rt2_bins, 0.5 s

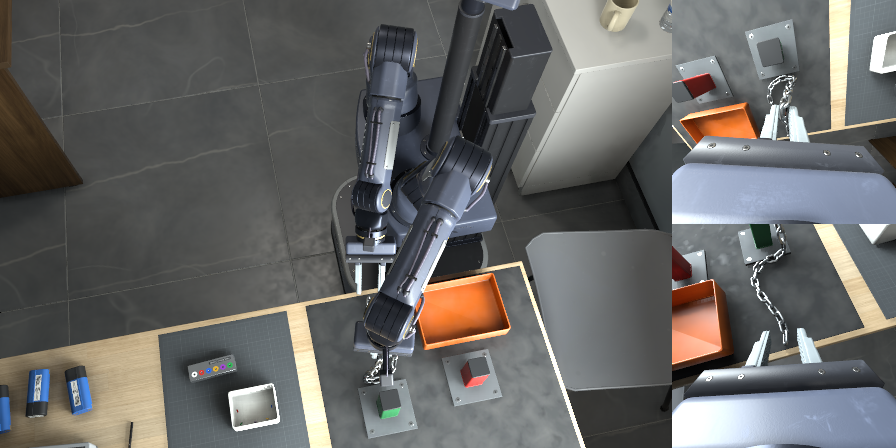R 244 388 838, 14 67 -73, 98 -20 0, 38. L 267 571 963, 0 1 -100, 96 -29 0, 14. Camera 426 912 2319, -8 -43 -90, -98 19 0

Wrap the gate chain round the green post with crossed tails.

0 130 135 103 127 128 129 167 128 128 128 128 128 128 255
